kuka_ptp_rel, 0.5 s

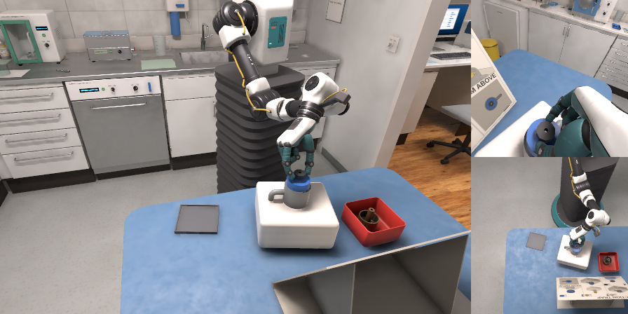R joints 36 -3 81 -44 -97 97, 573 -329 193, 44 -8 -90, -17 -98 0, 19, tips 15 23 124, 16 70 125, 7 45 63, -10 42 56, -22 42 51. Torso joints 452. Base. Camera 969 -798 623, -69 47 -55, 55 83 2

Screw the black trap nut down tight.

PTP_REL {A1 -0.32, A2 10.59, A3 8.67, A4 32.54, A5 2.51, A6 -57.78}
GRIP(19.9)
SET_index({index_x -1.0, index_y 0.9, index_z 0.0})
SET_middle({middle_x -1.0, middle_y -1.3, middle_z 9.5})
SET_ring({ring_x 0.7, ring_y -2.4, ring_z 6.0})
SET_little({little_x 0.4, little_y -2.3, little_z 5.2})
